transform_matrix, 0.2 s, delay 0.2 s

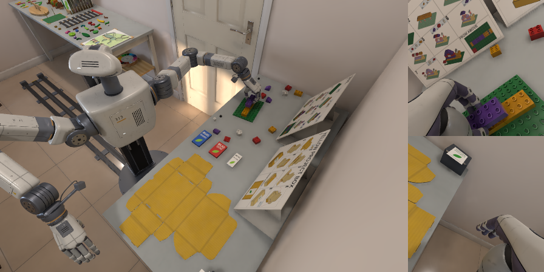R 463 -377 131, 0 0 -100, 100 0 0, 96, tips 15 -12 123, 21 106 124, 4 106 125, -13 107 122, -28 104 102. L 325 650 62, 0 0 -100, -95 -31 0, 25, tips 15 -25 124, 24 -65 125, 5 -65 125, -10 -42 57, -22 -42 51. Base. Camera 882 -186 930, -48 40 -78, 66 75 -2
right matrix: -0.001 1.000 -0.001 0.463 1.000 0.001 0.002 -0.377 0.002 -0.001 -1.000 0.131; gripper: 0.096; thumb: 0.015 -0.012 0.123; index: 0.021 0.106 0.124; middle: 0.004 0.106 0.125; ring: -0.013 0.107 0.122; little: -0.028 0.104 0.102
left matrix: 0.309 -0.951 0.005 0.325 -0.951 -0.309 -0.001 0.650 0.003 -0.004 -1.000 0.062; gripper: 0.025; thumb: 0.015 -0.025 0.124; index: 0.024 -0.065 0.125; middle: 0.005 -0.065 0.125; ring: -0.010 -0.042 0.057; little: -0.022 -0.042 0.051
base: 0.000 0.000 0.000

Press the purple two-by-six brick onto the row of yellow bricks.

right matrix: -0.001 1.000 -0.001 0.463 1.000 0.001 0.002 -0.377 0.002 -0.001 -1.000 0.130
left matrix: 0.311 -0.950 0.003 0.325 -0.950 -0.311 -0.010 0.650 0.010 0.001 -1.000 0.058; gripper: 0.010; thumb: 0.020 -0.066 0.106; index: 0.021 -0.045 0.118; middle: 0.005 -0.045 0.115; ring: -0.010 -0.043 0.056; little: -0.021 -0.042 0.051
